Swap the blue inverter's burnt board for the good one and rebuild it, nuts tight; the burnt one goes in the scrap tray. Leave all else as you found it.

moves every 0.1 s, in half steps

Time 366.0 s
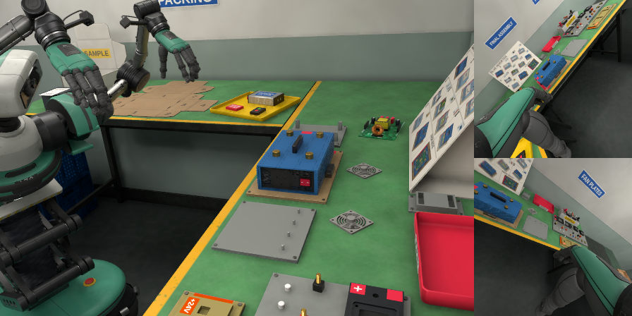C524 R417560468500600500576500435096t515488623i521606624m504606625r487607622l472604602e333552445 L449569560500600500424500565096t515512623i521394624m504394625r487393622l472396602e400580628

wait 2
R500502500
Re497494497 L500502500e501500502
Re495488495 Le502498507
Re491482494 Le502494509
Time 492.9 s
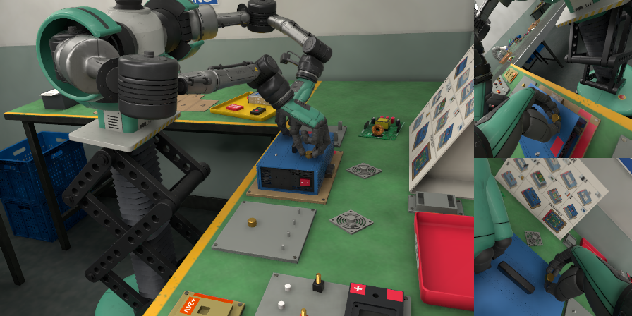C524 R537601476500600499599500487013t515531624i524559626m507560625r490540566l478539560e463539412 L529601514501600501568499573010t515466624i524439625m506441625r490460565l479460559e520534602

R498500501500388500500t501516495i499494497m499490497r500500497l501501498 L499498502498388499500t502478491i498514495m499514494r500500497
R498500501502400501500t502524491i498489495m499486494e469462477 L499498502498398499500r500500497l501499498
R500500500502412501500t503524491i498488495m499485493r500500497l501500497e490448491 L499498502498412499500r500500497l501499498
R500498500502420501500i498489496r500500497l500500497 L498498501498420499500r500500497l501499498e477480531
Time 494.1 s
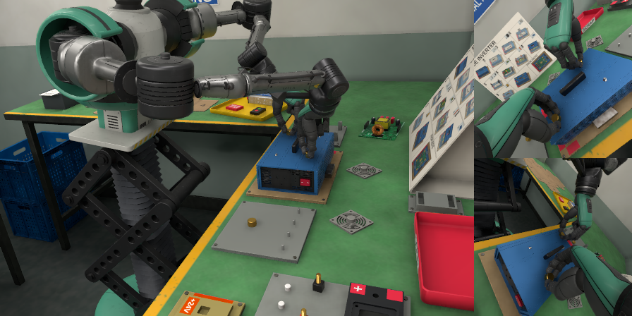C524 R537601475501600500477500597009t516534624i524557625m506557626r490541558l479541552e468542418 L528601514500600500407500538009t515466623i525441625m506442625r490458556l478458551e516533609

R499498502499382502500 L499500498500382500500r499498499l500500499
R499498502498382501500e571492611 L499498498500380500500e543520381
R499498502498382501500r500502499 L499498498502382501500e531508380
R499498502498394501500 L499498498502394499500e521480394
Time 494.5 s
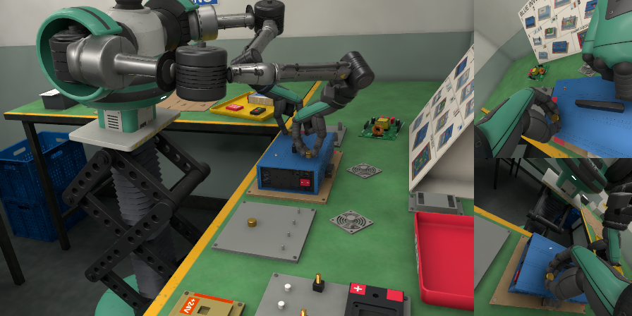C524 R537601476500600501414500551009t516533624i524557625m506557625r490542556l478542551e482541438 L528601514500600499409500459009t515466623i525442625m506442625r490457556l478458551e524535587

R499498502498416501500 L499498498502416501500e510466416
R499498502496444499500 L501498498502446501500e504470447
L501498498502474501500
R499498502498492499500
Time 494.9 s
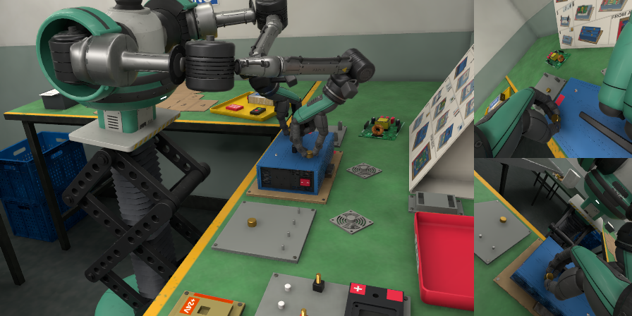C524 R537601476500600501402500521009t516533624i524557625m506557625r490543555l478542551e486540448 L528601514501600500427500432009t515466623i524442625m506442625r490457556l478458551e526530576

hold
hold
Rt499519493i498493497m499490495 Lt502483494i498508497m499509496e500492494
Rt500506498i499498499m500497498 Lt501494498i499503499m500503498
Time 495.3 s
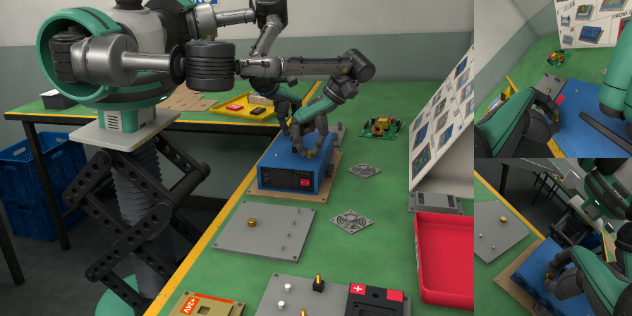C524 R537601476500600501402500521009t516533624i524558625m506556625r490543555l478542551e486541448 L529601514501600500427500432009t515466623i524442625m506442625r490457556l478458551e526530576

R499498502496502499500t500499500i500501500m500501500 L500498500500502500500t500501500i500499500m500499500e499482498
R499498502496506499500t500499500i500501500m500502500 L500498500499506502500t500501500i500499500e498480499
R500498500498518499500t500499500i500502500m500502500 L498498499501520502500t500501500i500498500m500498500e497478503
R500500500498538499500t500499500i500502500m500502500 L498500499501538502500t500501500i500498500m500498500
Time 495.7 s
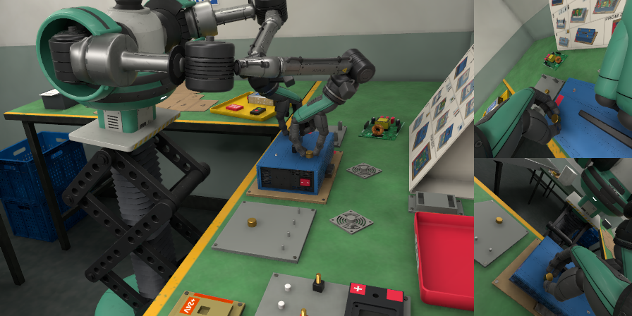C524 R537601476500600500404500529014t517530624i524560625m506559625r490543555l478542551e485541447 L528601513500600500421500439014t514468624i525439625m506440626r490457556l478458551e526526576

R501498498499570498500t499495500i500506500m500507500r500499501l500499501 L500498500502570501500t500505500i500494500m500493500r500501501l500501501
R501500498499598498500t499494500i500508500m500508500r500499502e464508411 L499500502502598501500t501506500i500494500m500491499r500501502
R499500496501614498500t499496500i500505501r500499505l500499504 L498498501500614500500t501504500r500502506l500501504
R499500498500618500500t499499500m500503500r500499504l501498505e434502391 L498498501500616500500i499498500m500498500r500501504
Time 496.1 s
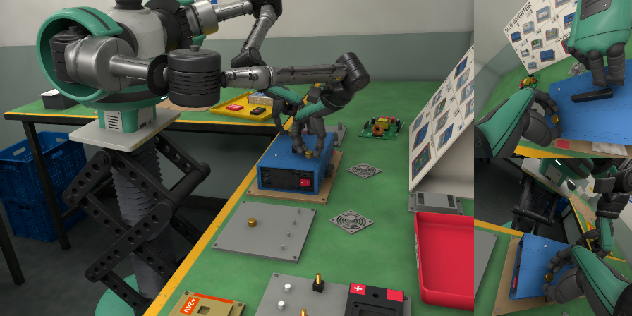C524 R537601476500600499442501582027t516525625i524568625m506567625r490542559l478540554e479542433 L528601513500600500400500501026t515474624i524433625m506431625r490459560l478460553e523523589

R499498498501620498500t499501500r500499506l501499506 L497498503500618500500t500500501r500501506l501501506
R500498500501618498500r500499505e422488406 L499500504500616500500r500501505
R498498499502612499500r500499504l500500502 L499500504500610500500r500502503l501501504
R498498499502604499500r500500502l500500502e456490455 L499500502499604502500r500500502e460490562
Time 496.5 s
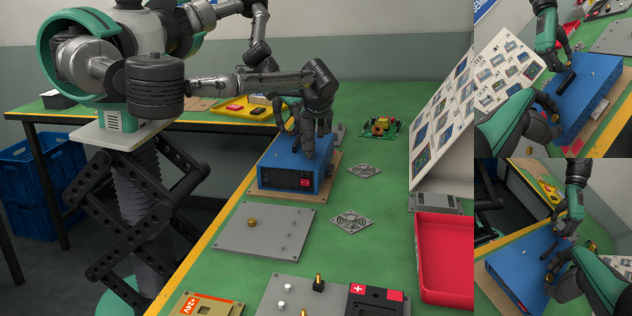C524 R537601476499600499518501598026t515526625i524567626m506567625r490540565l478539558e465540414 L528601514500600501430500571026t515474625i524433625m506432625r490460565l478461559e514522610

R499500498501592498500e451464458 L502500501499592502500r500500501
R501498498501578496500r500500501e468446473 L504496501498576501500
R499502498501568498500 L504500501499566502500
R500498500501564498500 L506496500500562500500e500498500
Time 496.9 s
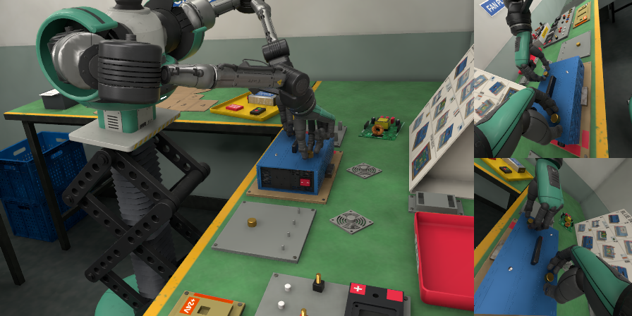C524 R537601475500600499565501576026t515526625i524567626m506567625r490540566l478539560e458532408 L528601514500600501476499597026t515474625i524433625m506432625r490460566l479461560e511518614

R498500501500566500500 L504500499500566500500e507532504
R498500501500568500500e495494496 L501502502500570500500e507560504
R499496502500570500500e495528496 L499498502500572500500e513564497
R500500500500584500500e502560501 L499500502500582500500e523560477
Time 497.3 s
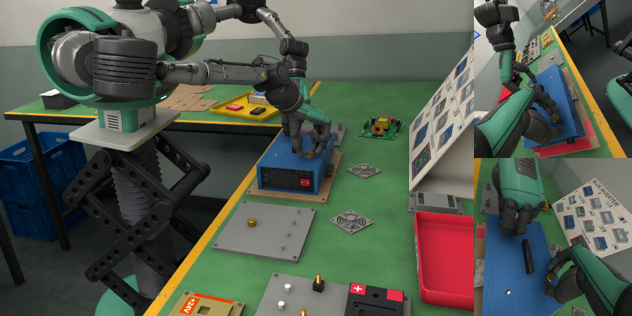C524 R537600476499600499593501538026t515526625i524567626m506567625r490540566l478539560e456531407 L529601514500600501523499597026t515474625i524433625m506432625r490460566l479461560e512527614

R501500498501602498500 L498502499501600502500
R502500499499614498500 L501500496499614502500
R504498499499618498500 L501498496499618502500
R501500502499604498500 L501500498500604500500e536506412
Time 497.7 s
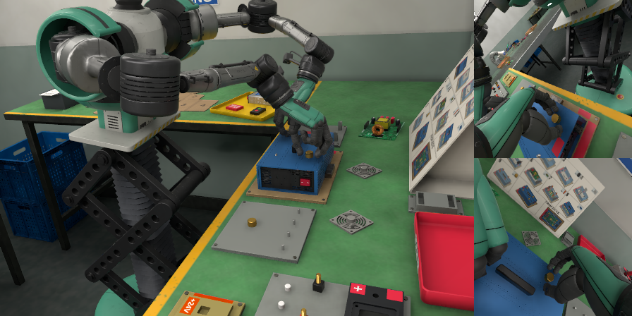C524 R537601475500600500593500463026t515526625i524567626m506567625r490540566l478539560e463539413 L529601514499600500584501554026t515474625i524433625m506432625r490460566l479461560e520535601

R499500502498582499500 L500500500500582500500
R498498501498552499500 L500498500502552499500
hold
R498500499499506502500
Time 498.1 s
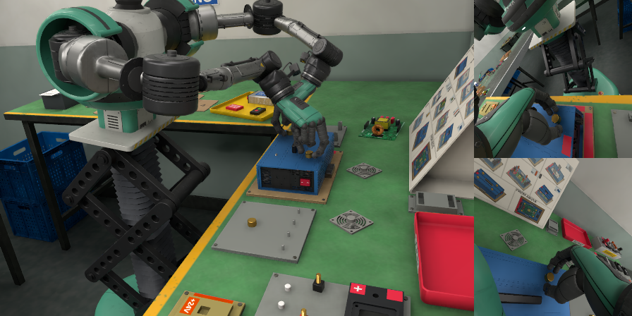C524 R537601476501600500577499436026t515526625i524567626m506567625r490540566l478539560e470541420 L529601513500600500597500526026t515474625i524433625m506432625r490460566l479461560e523535591

L500500500500500500500
R500500500
hold
Rt500504500i499495500m500497500 Lt500496499i500502500m500503500
Rt500506500i499493500m500495500 Lt500494499i500503500m500505500
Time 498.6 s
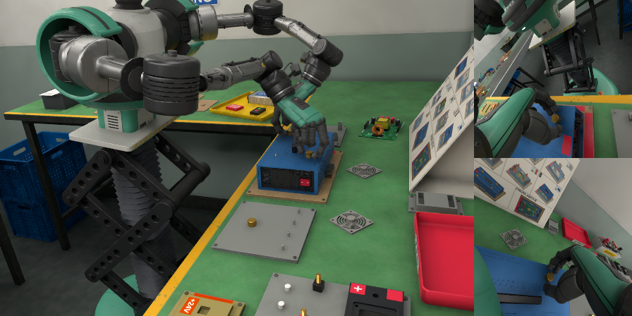C524 R537601476500600500577500436025t515527625i524566626m506567625r490540566l478539560e471541420 L529601513500600500597500526025t515473625i524433625m506433625r490460566l479461560e524535591

R500498500500498500500i500493500m500495500 L499500502500498500500t500495500i500503500
R500498500500496500500t500505500i500493500m500495500 L499498502500496500500t500497500i500503500m500505500
R500498500500492500500t500505500i500493499m500495500 L499498502500492500500t500497500i500503500m500505500
R500500500500478500500t500500499i500498499m500495500 L500498500501478498500t500496500i500504500m500505500
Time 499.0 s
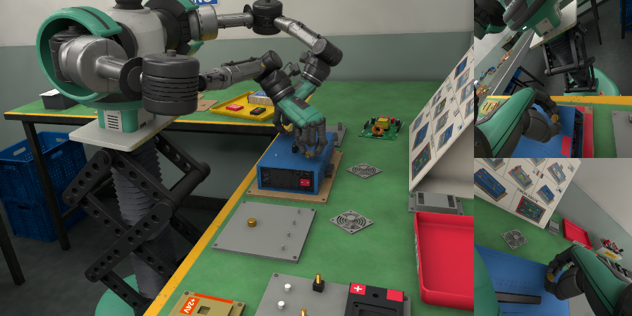C524 R537600476500600500579500438013t515531625i524559626m506560626r490540566l478539560e470541420 L529601514500600500596500529015t515468624i524437625m506438626r490460566l479461560e523535592

R500500500500458500500t500503499i500496499m500499500e476488473 L500500500501458498500m500500499
R500500500500428500500t501513496i498492497m500496497r500500499l500500499 L499500502500426500500t500501500i500504500m500499499e479492561
R498500501500402500500t502522493i497488496m500493496r500500497l501500497 L499500502498402499500t500494498i500502499m500505498
R498498499500388500500t502522492m500492496e436484447 L499498502498388499500t502484495i499505498m500510497r500499498l500499498
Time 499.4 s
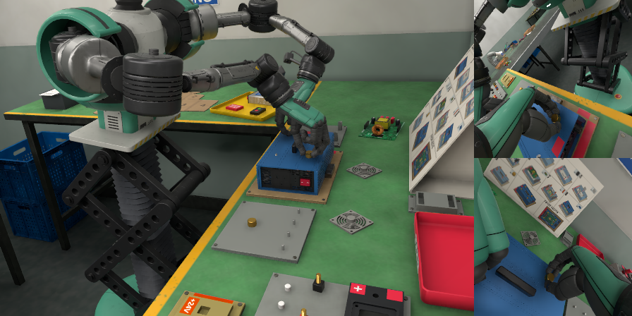C524 R537601476500600499598500479011t515533624i524558626m506559625r490540565l479539559e463539412 L529601514500600501573499568012t515466624i524440625m506438625r490460566l479461560e519534603

R498498499502388501500t502524491i498487495m499490496r500500497l501501497 L500498500499388498500t503476491i498510496m499514495r500500497l501500497
R500498500502400501500t502526490i497485494m499488495r500500497e470460479 L500498500498400499500t503477490i498511496m499513494r500500497l501499497
R501500498502412501500t502525490m499488494r500500497l500500498e489450493 L500500500498414499500i498512496m500513494r500500497l501499498
R502498499500420500500i497488495r500500497l500500498 L500498500498420499500r500500497l501500498
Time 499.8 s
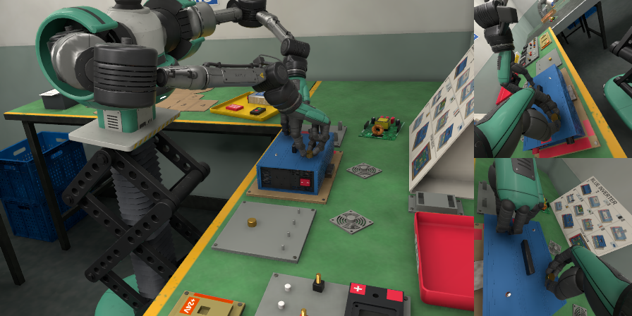C524 R536601476500600499588501547009t515534624i524556625m506559625r490540561l479540555e456532407 L529601514500600501513499599008t516464623i524440625m506441625r490460562l479460556e512530615

R503498497500424500500r500500497l500500498 L498498499498422499500r500500497l500500498
R503498497502424501500 L496500499500422500500t501478491m499513494r500500497l500500498e489512516
R502498499502420501500r500501498l500501498 L498500499500422500500
R504498501502412501500e534538526 L498500499500414500500r500499497l500499498
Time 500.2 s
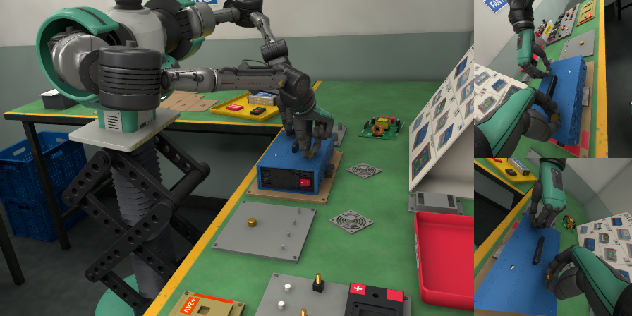C524 R537601475500600499552501586008t516534624i524556625m505559624r490540558l479540553e458536408 L528601514500600500460500592008t515464623i525441625m506440625r490460559l479460554e509531618

R504498501502406501500 L501500498501406498500
R504498501501398502500t500525490m500489495r499501499l500501499 L501498498501396498500
R504496501499390502500e573518574 L501498498500388500500t503477491i497510496r500499499l500499499e551512419
R503496503499384502500 L502498499500382500500
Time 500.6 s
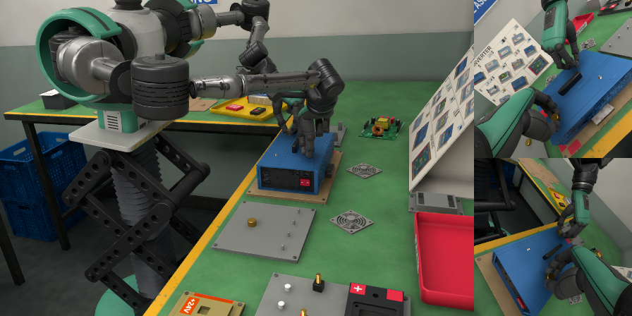C524 R537601475500600499485501599008t517534624i524556625m506559624r490541557l478542551e469542418 L528601514499600500411500545008t514464624i524441625m506440626r490459557l478459552e516534609

R503496503500382500500r500501499 L502498499501382498500e551514381
R501496504499382502500 L502496499502382499500r499499499l500500499
R501494504499382502500 L501496498502382501500e530504382
R500494506499396502500 L500494500502394501500e520480396
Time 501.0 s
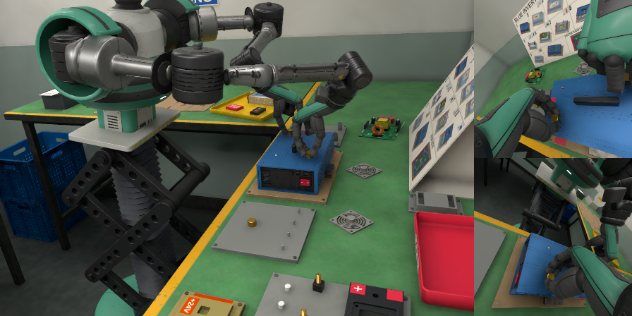C524 R537601475501600500418501558008t517534624i524556625m506559625r490542556l478542551e482542438 L528601513499600499406499466009t514465624i524441625m506441626r490458556l478458551e524537587

R500492506499418502500 L500494500502418499500e511460420
R498492506498448501500 L500494500502448499500
R498492506498476501500 Le501486480
Rt498524490i497487495r500501500
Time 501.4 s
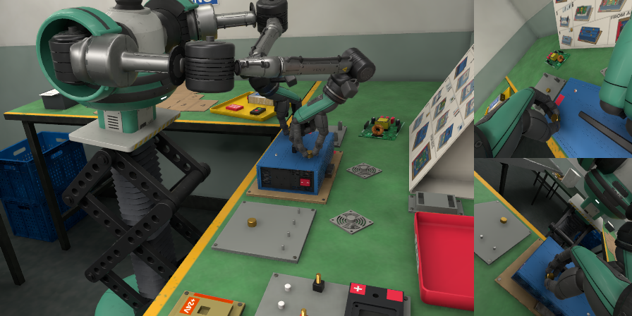C524 R537600475501600500402501521008t517535624i524557626m506559625r490542556l478542551e485541447 L528601513500600500427500432008t514465624i524441625m506440626r489458556l478458551e526532576

hold
Lt505476491m499514493r500499500
Rt499517494i497491497m500491496 Lt503483494i499507498m499510495
R498496506t500505499i499498499m500497499 Lt501495499i500502500m500503499r500501500e500492500
